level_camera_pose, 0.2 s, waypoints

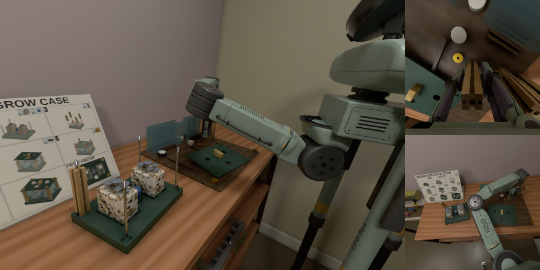R 51 321 925, 0 100 0, 7 0 100, 33. Base. Camera 395, 4 34 94, 99 -11 0
R513580481500600500507500600033 B500500500

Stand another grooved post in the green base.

R513580481500600500507500600011
